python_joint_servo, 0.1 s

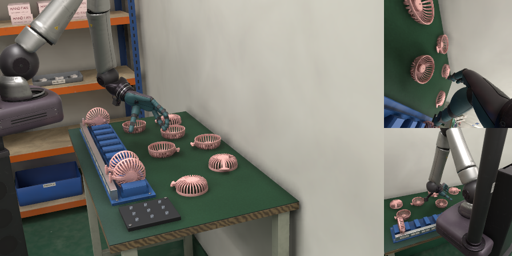R joints 15 46 15 127 73 -64 -76, 389 -178 896, -35 -66 -66, 90 -43 -5, 96, tips 15 -12 123, 21 101 126, 4 107 125, -13 107 122, -28 105 102. Torso joints 734. Base. Camera -436 -1461 1408, 58 74 -32, 77 -63 -5
arm.servo_j([0.258, 0.808, 0.267, 2.225, 1.269, -1.119, -1.332])
arm.gripper.move(0.096)
arm.move_thumb(0.015, -0.012, 0.123)
arm.move_index(0.021, 0.101, 0.126)
arm.move_middle(0.004, 0.107, 0.125)
arm.move_ring(-0.013, 0.107, 0.122)
arm.move_little(-0.028, 0.105, 0.102)
torso.move(0.734)
base.move(0.000, 0.000, 0.000)

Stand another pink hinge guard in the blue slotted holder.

arm.servo_j([0.119, 0.977, 0.279, 1.993, 1.390, -1.256, -1.361])
arm.move_thumb(0.015, -0.011, 0.123)
arm.move_index(0.021, 0.105, 0.124)
